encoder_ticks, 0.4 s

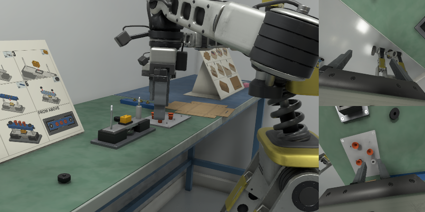R joints 77 64 -80 126 -95 92 -6, 350 -237 78, 0 0 -100, 92 -38 0, 32. L joints 90 79 -74 133 101 -102 55, 301 292 167, 0 0 -100, 0 -100 0, 110. Torso joints 404. Base. Camera 255 1020 331, 7 -97 -22, -100 -8 5
2930,2776,1135,3483,964,3094,1981,32,3070,2952,1210,3564,3200,891,2673,110,404,0,0,2048

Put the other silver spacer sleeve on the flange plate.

2924,2791,1133,3484,960,3088,1969,32,3070,2952,1210,3564,3200,891,2674,110,404,0,0,2048
